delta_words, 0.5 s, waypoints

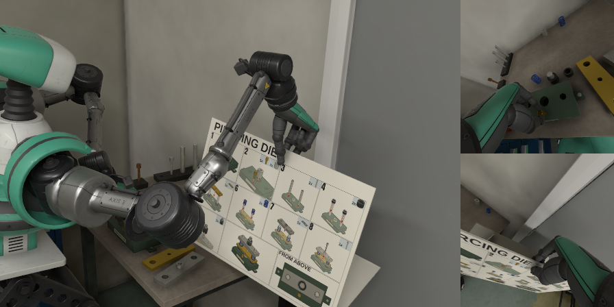R 132 504 1088, -14 98 -12, 78 18 59, 0, tips 15 39 124, 24 49 125, 8 52 125, -10 43 56, -22 42 51. L -261 846 1385, -6 100 -7, -55 -9 -83, 2, tips 15 -35 124, 16 -58 125, 7 -45 63, -10 -43 56, -22 -42 51. Base. Camera 907, 2 42 91, 100 -4 0

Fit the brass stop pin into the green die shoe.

R left 1 up 2t511538478i491475485m497485492r500499500l501499501 L left 1 down 8 tipaway 0 close 2t502486496i502512495m500500501r500500500l501501500 B500500500
